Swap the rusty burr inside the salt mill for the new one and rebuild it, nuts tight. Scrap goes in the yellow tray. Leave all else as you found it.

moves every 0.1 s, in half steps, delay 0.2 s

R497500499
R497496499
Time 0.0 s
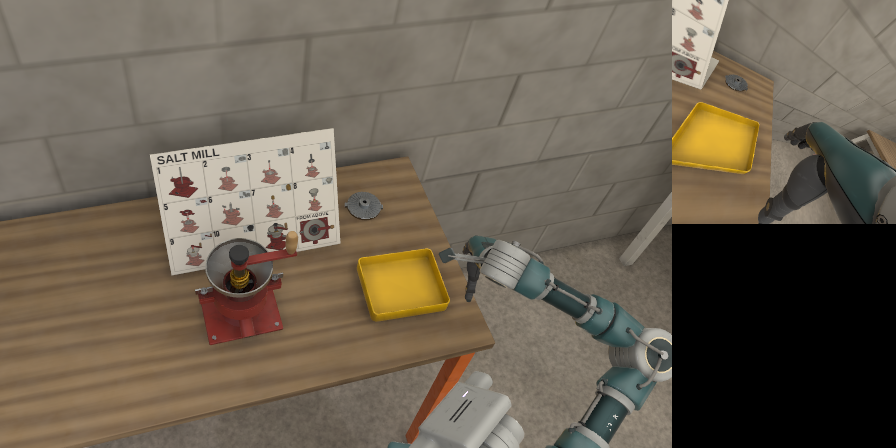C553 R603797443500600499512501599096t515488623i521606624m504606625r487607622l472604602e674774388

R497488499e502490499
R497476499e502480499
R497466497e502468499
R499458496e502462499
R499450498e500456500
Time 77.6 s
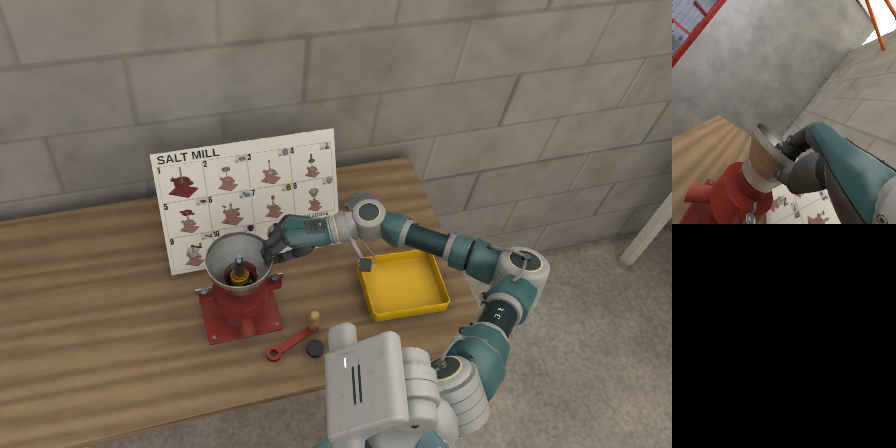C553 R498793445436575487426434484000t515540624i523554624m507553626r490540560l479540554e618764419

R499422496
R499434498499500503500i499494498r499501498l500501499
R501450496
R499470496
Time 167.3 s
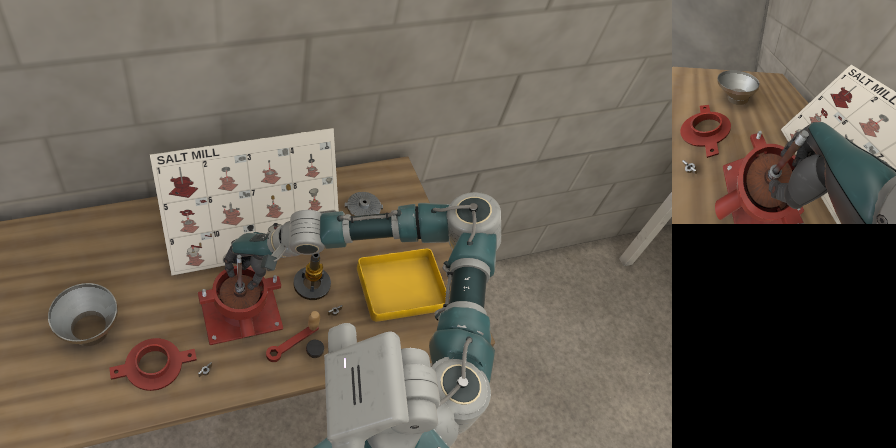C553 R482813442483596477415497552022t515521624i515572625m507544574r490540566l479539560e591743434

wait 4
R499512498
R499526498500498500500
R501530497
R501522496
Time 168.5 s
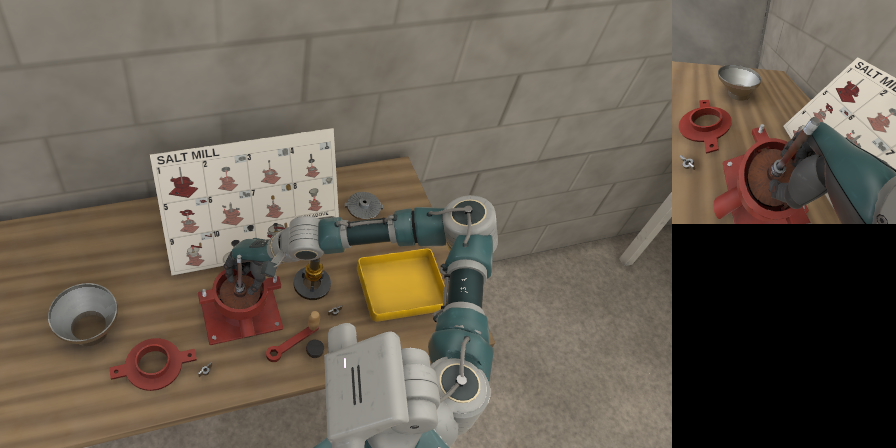C553 R482818442483596477414497551022t515521624i515572625m507544574r490540566l479539560e590746434

Rt500505500i500495500
hold
Rt500504500i500495500
Rt500504500i500495500
Rt500504500i500495500
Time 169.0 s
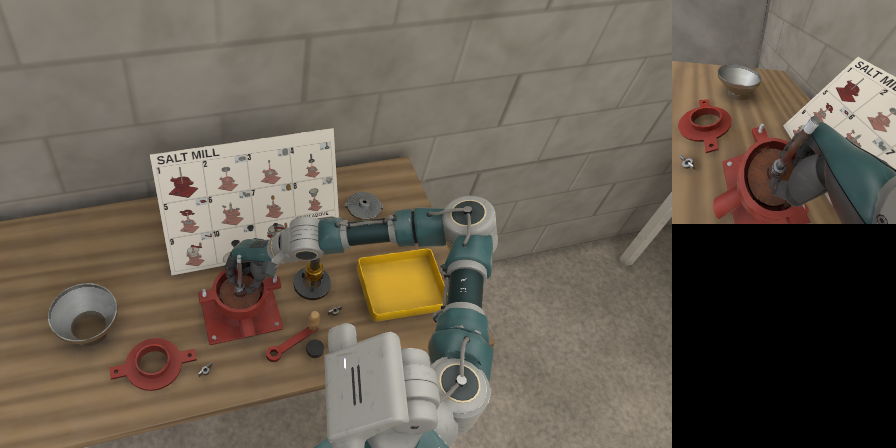C553 R482818442483596477414497551015t515525624i515568625m507544574r490540566l479539560e590746434

Rt500504500i500495500
Rt500504500i501495500
Rt500501500i500499500
Rt500503499i501495498r500500499
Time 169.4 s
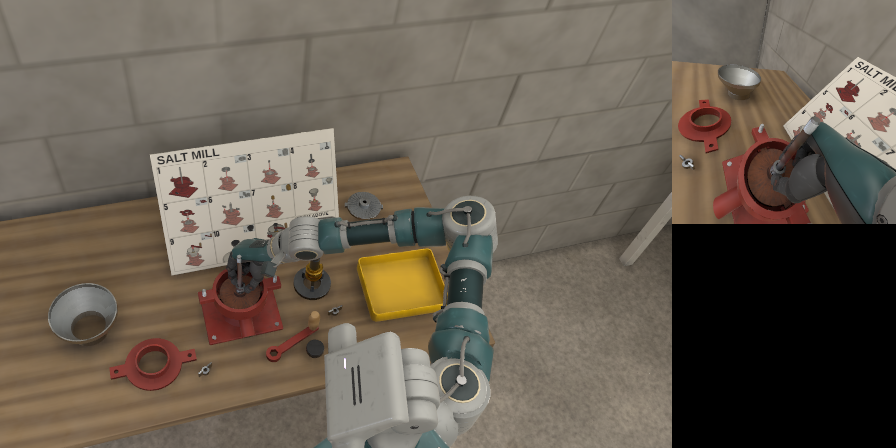C553 R482818442483596477414497551008t515530625i516562626m507544574r490540566l479539560e590746434

Rt500508498i501491497m500500497r500500497l501501498
Rt501511497i502488496
Rm500500497r500500497l501500497
Rt501511497i502488497m500500497r500500497l500500497
Rm500500497r500500497
Ri501488496m500500497r500500497l500500498
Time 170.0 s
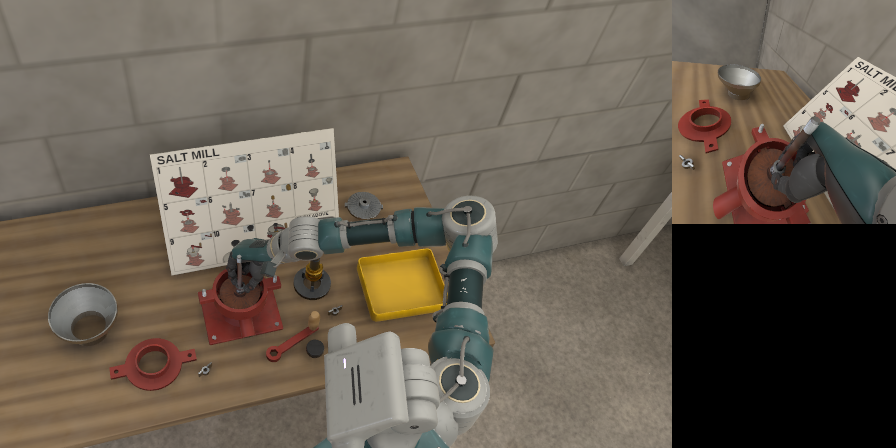C553 R482818442483596477414497551006t515531624i516561625m507544570r490540562l479539556e590746434

Rm500500497r500500497l501501498
R501498496
R501490496m500500497r500501497l500501498
R501478496
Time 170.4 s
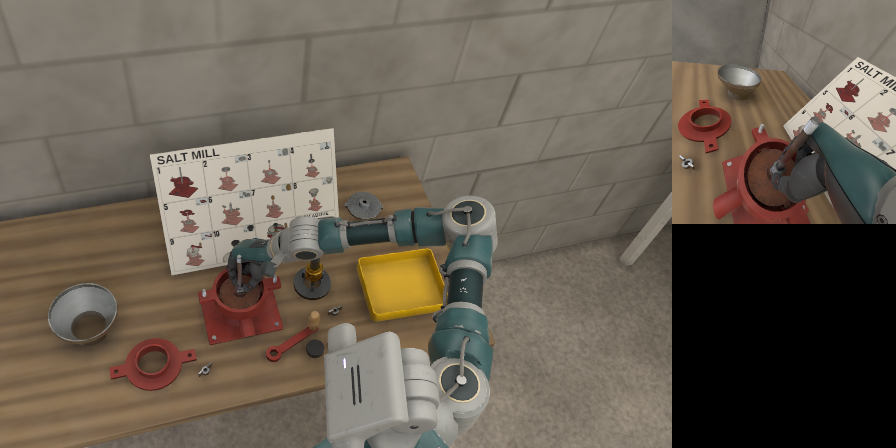C553 R482818442483596477414497551007t515531624i515561625m507544567r490540559l479540554e590746434

R499462496m500500497l500501498
R499452496
R499444496m500501498r499501499l500501499
R501444496e508474497
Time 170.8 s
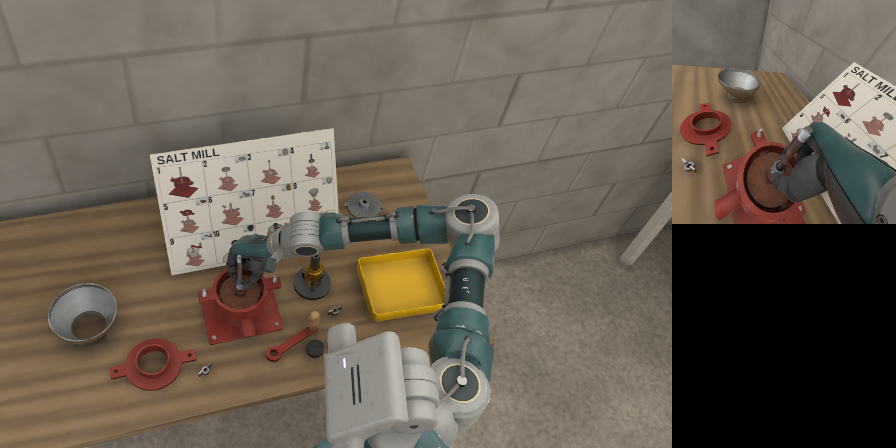C553 R482812442483596477414497551006t515531624i515561625m507544563r490541557l479541551e592744433

R501444496
R499444496
R499444496
R501442496
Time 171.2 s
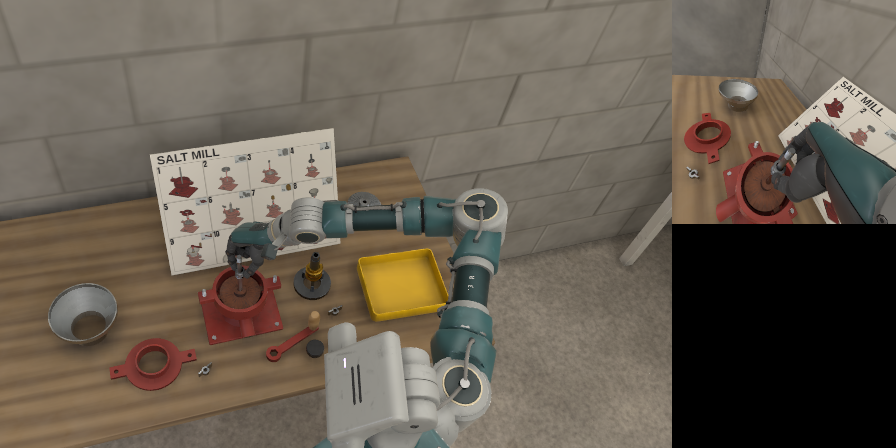C553 R482802442483596477414497551007t515531624i515562625m507545562r490542556l478542551e593740433

R501442496
R499444496
R499452496e501480497
R499464498
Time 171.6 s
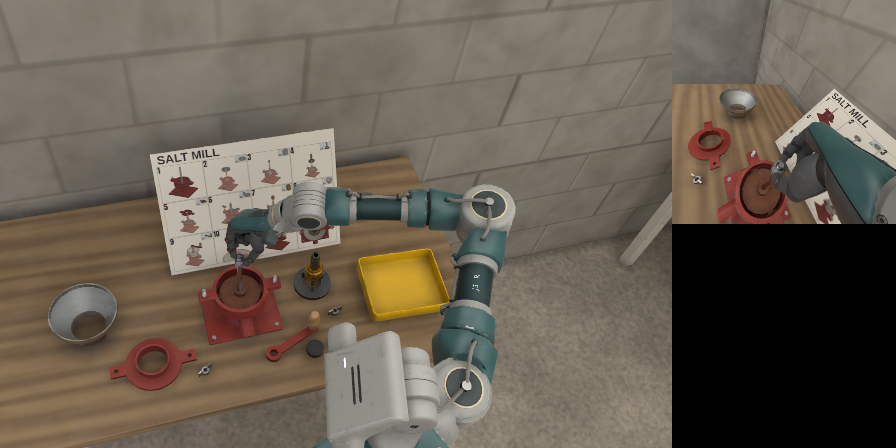C553 R482789442483596477414497551007t515531624i515561625m507545562r490542556l478542551e594735432

R499480498
hold
hold
R480494496500508500500
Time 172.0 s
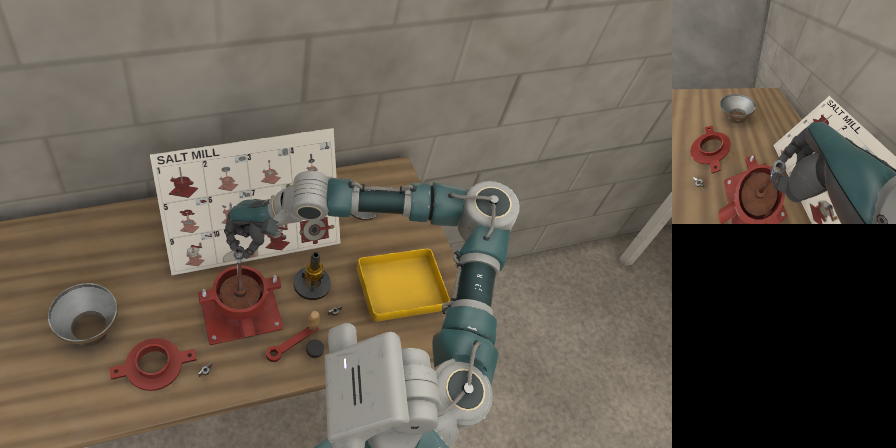C553 R482784442483596477414497551007t515531624i515561625m507545562r490542556l478542551e594733432

R459492493500518500500
R435490491500528500500
R422494489500534500500
R416504489500536500500
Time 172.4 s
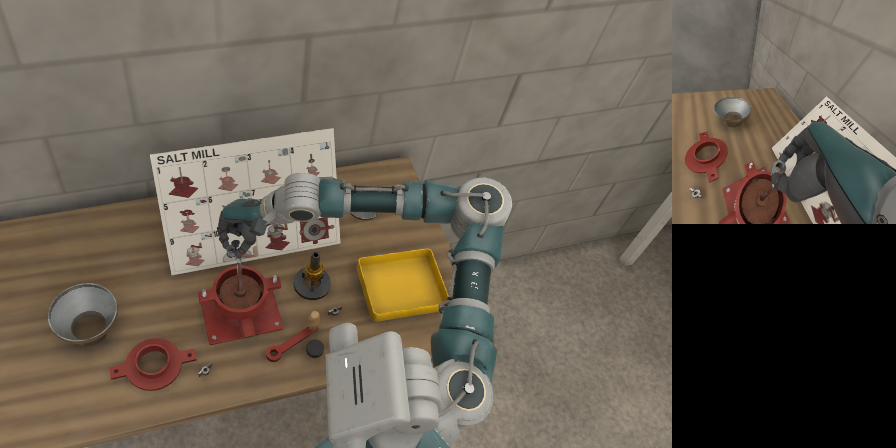C553 R477783441481596478419497558007t515531624i515561625m507545562r490542556l478542551e591732433

R414520490500536500500e399490503
R416540491502536499500
R421554492503536501500
R432574492501532502500
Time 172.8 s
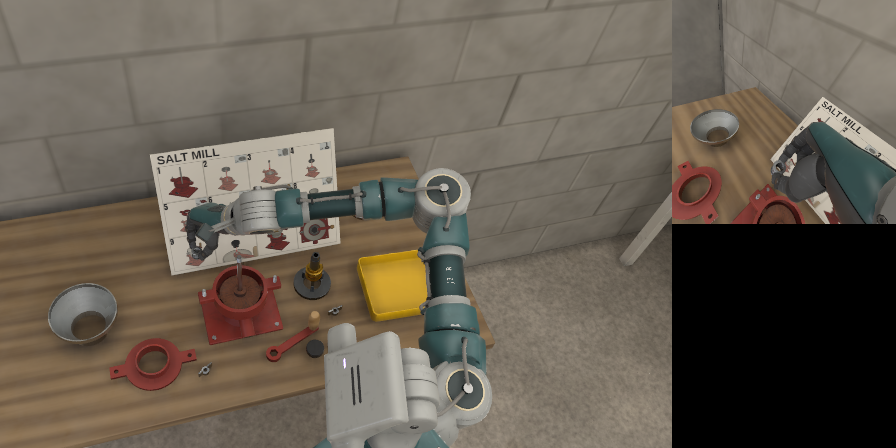C553 R459786440477596483436498577007t515531624i515561625m507545562r490542556l478542551e572729434

R442586493500526500500
R453594493502522499500e423550486
R456596494503520501500e428550483
R458596494501520502500
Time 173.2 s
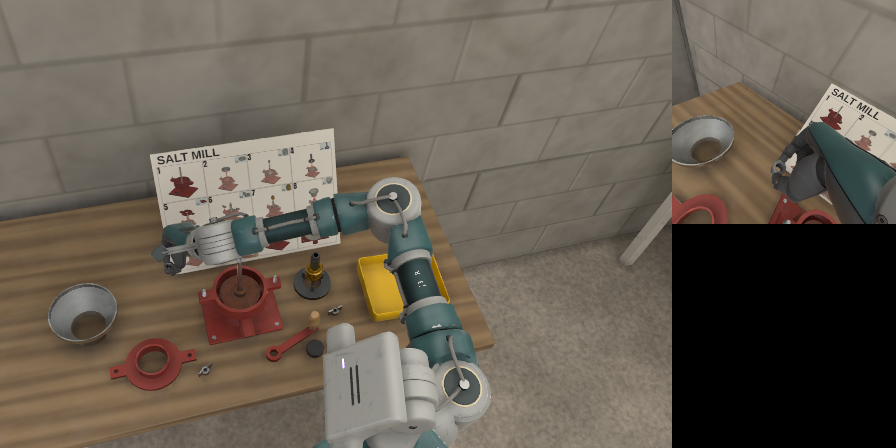C553 R444804439474596489456498590007t515531624i515561625m507545562r490542556l478542551e549738432

R457596492500520500500
R458596494502520499500
R458594494502518499500e433566460
R465584495500516500500e441558459
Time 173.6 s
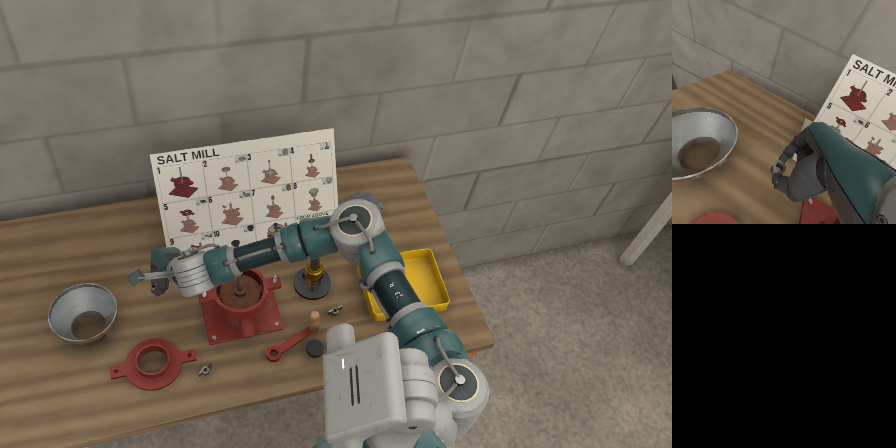C553 R435824438472596493469498595007t515531624i515561625m507545562r490542556l478542551e535751427

R473572495501512502500e453550463
R486554496
R497536497502502499500
R500522500t503511497r500501500
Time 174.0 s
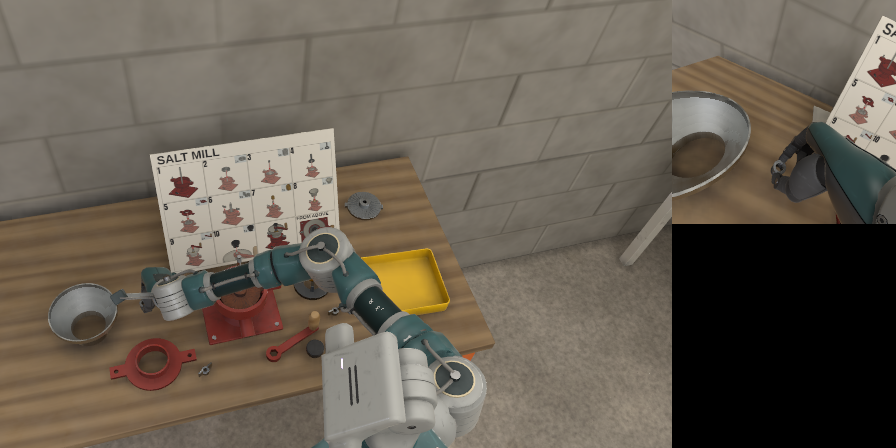C553 R429839438472596495477498597007t515531624i515561625m507545562r490542556l478542551e527759421

R501518497
hold
R501502497
Rt500511497i502489497
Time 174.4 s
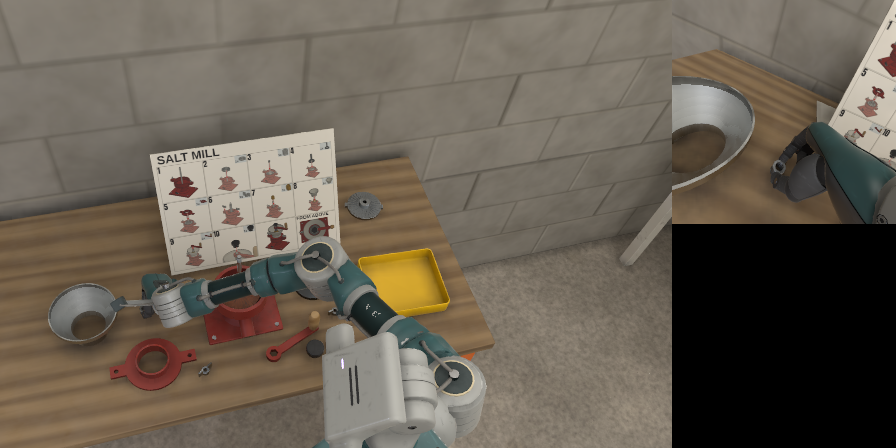C553 R429844438472596496477497597007t517531624i515561625m507545562r490542556l478542551e525763419

hold
Rt499508498i501492498
Rt500503499i500497499
Rt500499500i500501500
Rt500499500
Rt500498500i500502500
Rt500498500i499502500
R499498498t500494500i500506500m500500502r500499501l500499501
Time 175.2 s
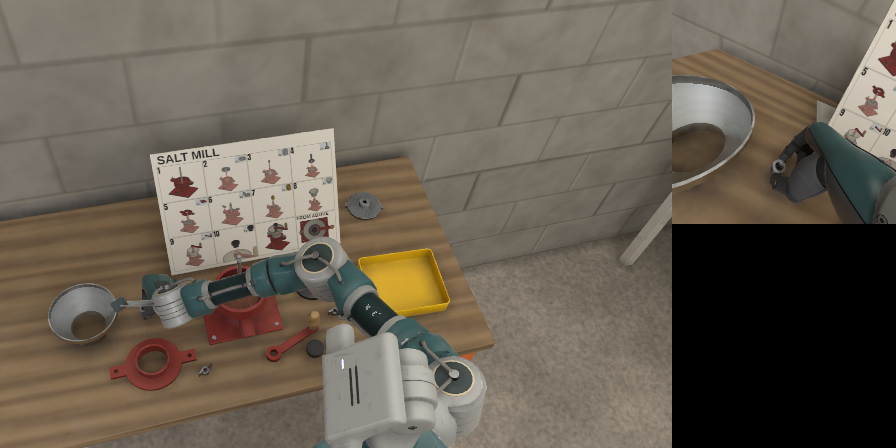C553 R429844438472596496477497597011t517529624i515564626m507545562r490543556l478542551e525764419

Rt499493500i500508500r500499504l500500503
Rm500499507l501498505
Rt499497500m499500506r500499507l500499503
Rt499499500m499500506r500499505l501498505
Rm500499505r500499505
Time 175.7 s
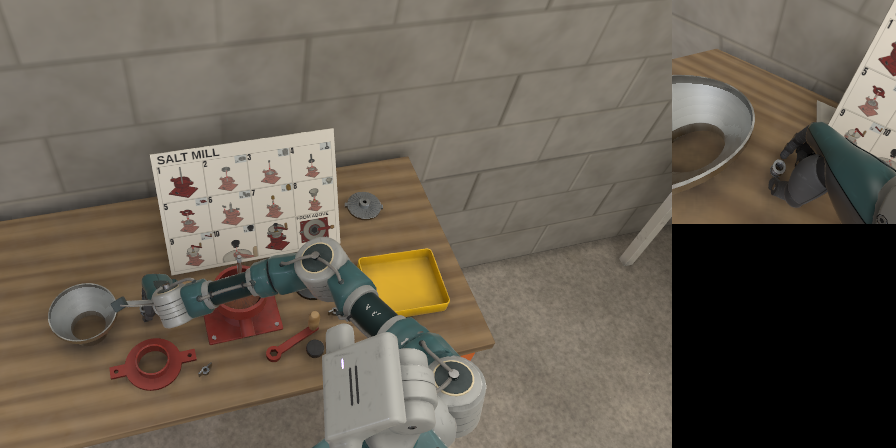C553 R429844438472596496477497597021t516522624i515571626m507544567r490541560l478540555e525764419

R499496498t500498500i500502500m500499504r500500502
R501480497t500499500r500500501
R505458496l500500501
R518434490501494502500m500500501e526456527
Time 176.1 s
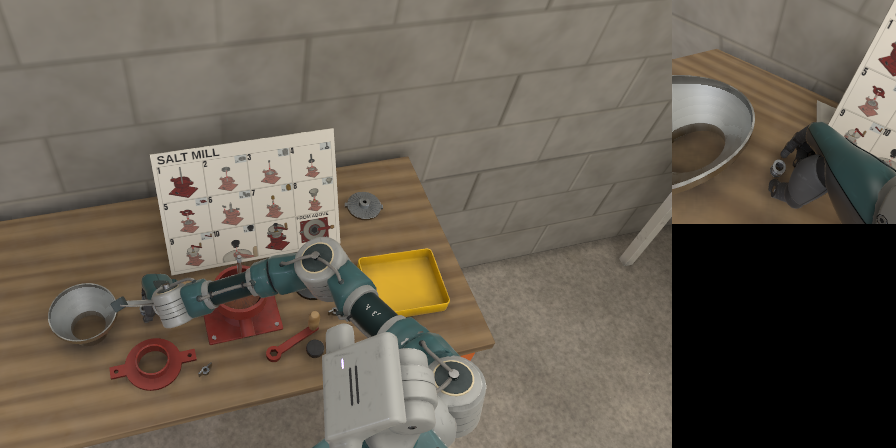C553 R429843438472596496477497597022t515521624i515573626m506543573r490540566l479539559e525763419

R531420481500488500500e542442536
R543412479500486500500e556438540
R548408475500484500500e559438537
R550406474500484500500
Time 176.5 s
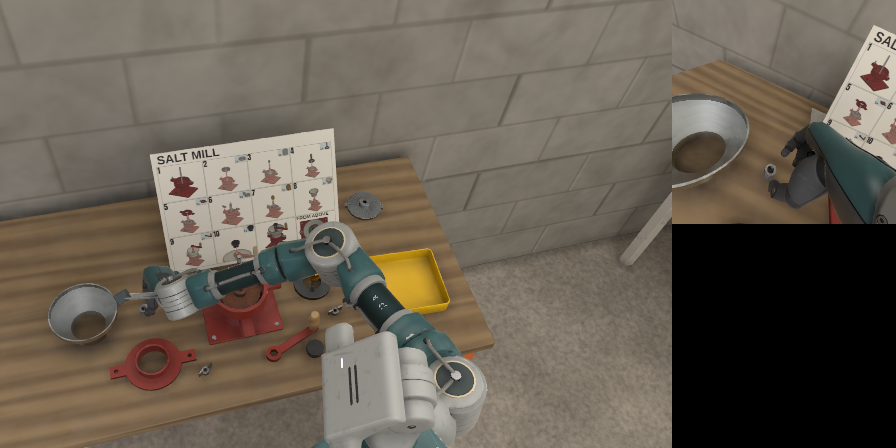C553 R433830436472596495472497596023t515520624i515574626m506543574r490540566l479539560e533752426

R550406472499484498500
R548406473497484499500e560440519
R548404475499482498500e560442515
R553408477499480498500e568446512
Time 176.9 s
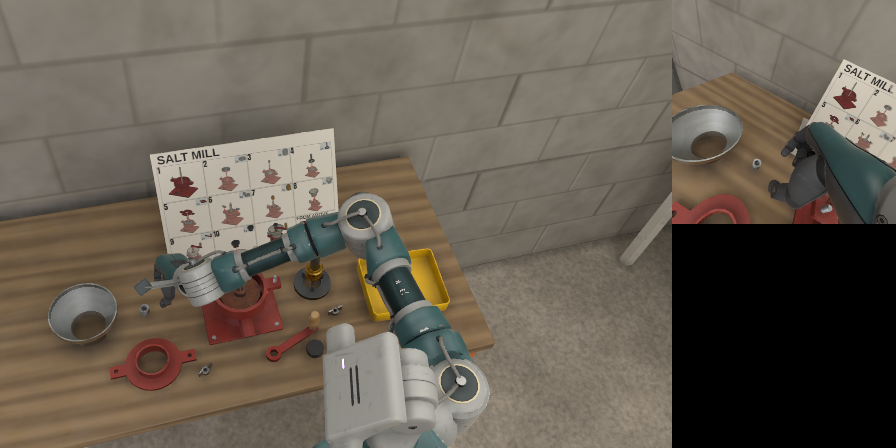C553 R444810431472596492462496592023t515520624i515574626m506543574r490540566l479539560e547739432

R560414483500480500500e580452510
R570426501498476501500e601462509
R583444520499470498500e614474505
R590466539499468498500
